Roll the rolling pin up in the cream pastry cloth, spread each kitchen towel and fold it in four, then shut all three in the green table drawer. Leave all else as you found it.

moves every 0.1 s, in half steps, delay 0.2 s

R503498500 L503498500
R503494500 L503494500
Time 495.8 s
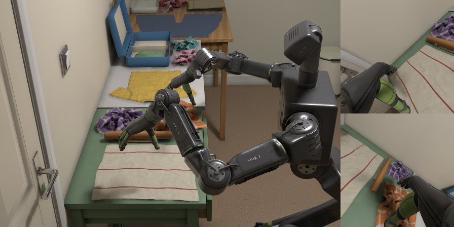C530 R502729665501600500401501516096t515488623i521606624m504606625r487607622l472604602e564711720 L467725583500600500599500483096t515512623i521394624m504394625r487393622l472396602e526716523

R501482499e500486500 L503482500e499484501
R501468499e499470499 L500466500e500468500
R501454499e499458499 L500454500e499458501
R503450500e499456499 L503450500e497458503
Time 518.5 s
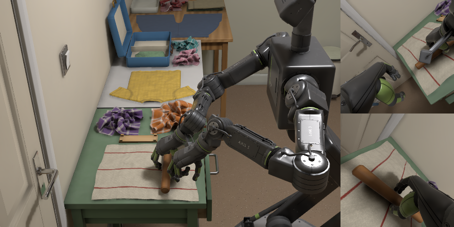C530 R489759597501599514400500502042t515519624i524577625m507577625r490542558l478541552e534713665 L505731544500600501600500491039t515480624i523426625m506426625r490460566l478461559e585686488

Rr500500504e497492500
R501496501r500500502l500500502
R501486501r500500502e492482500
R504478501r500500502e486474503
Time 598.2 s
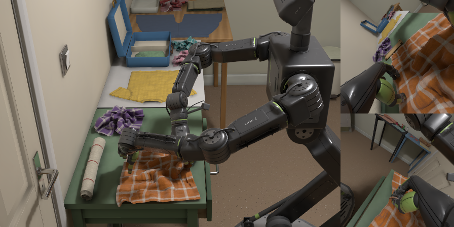C530 R509751592513599499497500400000t516538623i524550626m506549624r490543556l478542551e525686686 L455756597482598506500506400045t515483624i524423625m507423625r490460566l478461559e528700542

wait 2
L499502501
L496510502
L496514502
L499516501
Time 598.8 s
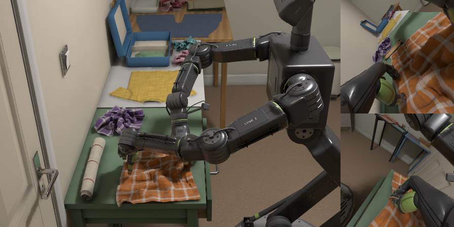C530 R509751592513599500497500400000t516538623i524550626m506549624r490543556l478542551e525686686 L454757597482598506500506400045t515483624i524423625m507423625r490460566l478461559e528700542

L500516503
L501514501
L503514500500500500500
L503512500
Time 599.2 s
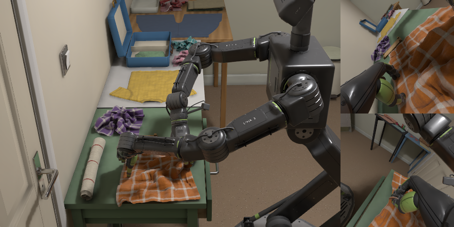C530 R509751592513599499497500400000t516538623i524550626m506549624r490543556l478542551e525686686 L453760597482598506500506400046t515484624i524423625m507423625r490460566l478461559e528701546

R499498501 L503510500
Lt500499501
L503508500
hold
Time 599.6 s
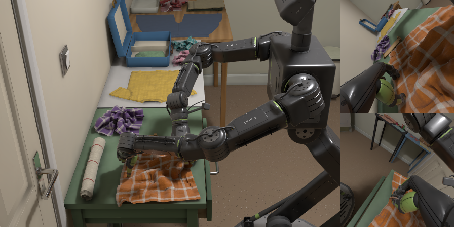C530 R509751592513599499497500400000t516538623i524550626m506549624r490543556l478542551e525686686 L453761597482598505500505400046t515484624i524423625m507423625r490460566l478461559e528701546

hold
L503508500500500500500
L503508500497500500500
L503508500497500500500
L504506501497500500500
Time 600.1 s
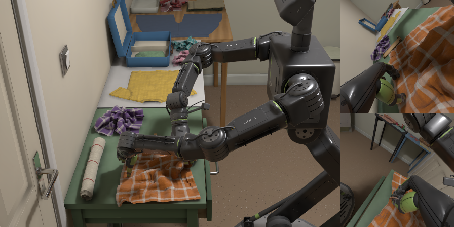C530 R509751592513599499497500400000t516538623i524550626m506549624r490543556l478542551e525686686 L453760597482598504501504400045t515483625i524423625m507423625r490460566l478461559e527701546

hold
L503506500
Lt500498499
hold
hold
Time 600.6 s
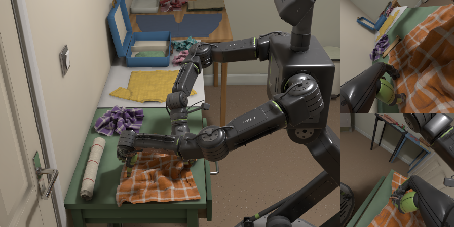C530 R509751592513599499497500400000t516538623i524550626m506549624r490543556l478542551e525686686 L453761597482598502501502400045t515484625i524424625m507423625r490460566l478461559e527701546

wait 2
L503508500
Li500499501
Lt500500501
hold
Li501498500
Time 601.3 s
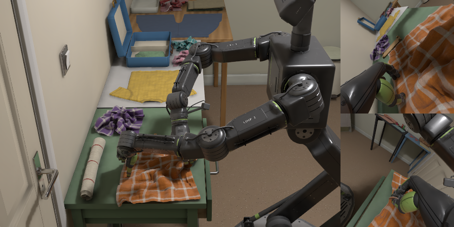C530 R509750592513599499497500400000t516538623i524550626m506549624r490543556l478542551e525686686 L453761598482598503501503400044t515483624i524424625m507423625r490460566l478461559e527701547

hold
Li501497500
hold
Lt500495500i500504500m500505500
L504510498i500505500
Lt500494500m500505500
Lt500494500i500505500m500505500
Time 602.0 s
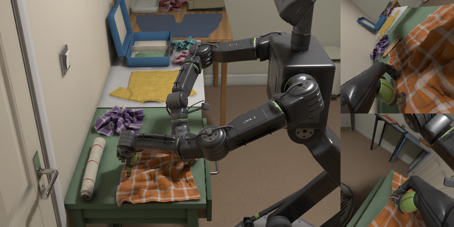C530 R509751592513599499497500400000t516538623i524550626m506549624r490543556l478542551e525686686 L453761598482598503501503400043t515482625i524424625m507424625r490460566l478461559e527701547

Lt500494499i500505500m500505500
Lt500493499i500505500m500505500
Lt500494500i500505500m500505500
Lt500496500i500505500m500505500
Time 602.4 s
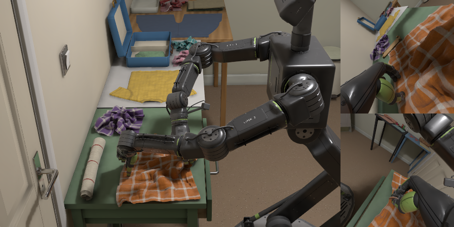C530 R509751592513599499497500400000t516538623i524550626m506549624r490543556l478542551e525686686 L453761598482598503501503400034t515478625i524428625m507432625r490460566l478461559e527701547

Lt500496500i500505500m500505500
Lt500495500i500506500m500505500
Lt500495500i500501500m500505500
Lt500495500m500505500
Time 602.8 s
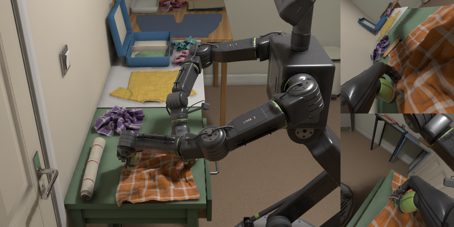C530 R509751592513599499497500400000t516538623i524550626m506549624r490543556l478542551e525686686 L453760598482598504501504400023t515473625i524432626m507438625r490460566l478461559e527701547

L503510494t500495500m500505500
Lt500495500m500506500
Lt500494500m500506500
Lt501494500m500507499
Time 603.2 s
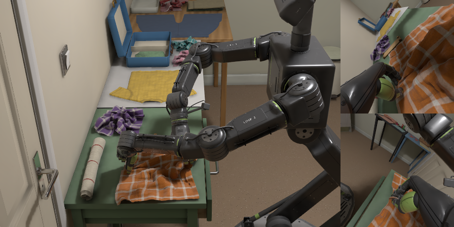C530 R509750592513599499497500400000t516538623i524550626m506549624r490543556l478542551e525686686 L453761598482598504501504400014t515467625i524433625m507443626r490460566l478461559e527701547

Lt501494499m500507499
Lt501493499
Lt501491498i500502499m499505497
Lt503476491i499511497m498513493r500499498l501500498
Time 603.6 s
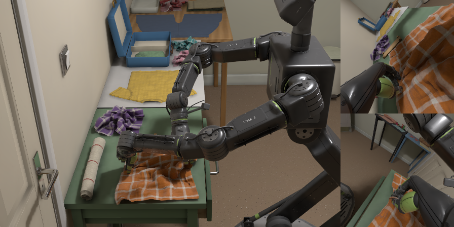C530 R509751592513599499497500400000t516538623i524550626m506549624r490543556l478542551e525686686 L453760598482598503501504400008t515464625i524433625m507448627r490460566l478461559e527701547

Lt505462480i497518494m497520487r500500497
Lt506456474i497518493m495524485r500500497l501500497
L506506500r500500497
L506494500r500500497l501500497
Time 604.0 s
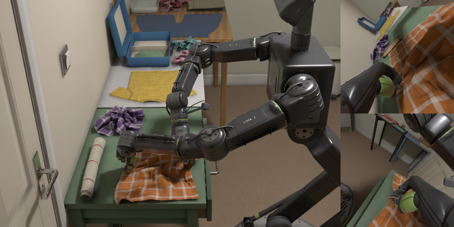C530 R509751592513599499497500400000t516538623i524550626m506549624r490543556l478542551e525686686 L453761597482598503501503400000t516459624i522445622m508448627r490460563l479461558e527701547

L506480500i499511496m497523485r500500497
L503464500r500500497l500500498
L503456500t504463478m498518488r500499497l500500498
L504458501t503473485i498510497m499504498l500500498
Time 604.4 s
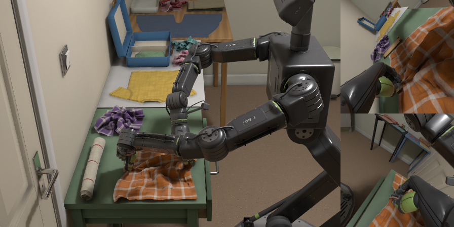C530 R509751592513599499497500400000t516538623i524550626m506549624r490543556l478542551e525686686 L453758597483598502501503400000t517456623i523443622m506456623r490460560l479461554e527700545

L503468500t503482491i499507498m500497503r500499497l500499498
Lt502487494i499505499m501496504
Lr499499499l500499499
L503498503r499498500l500499499
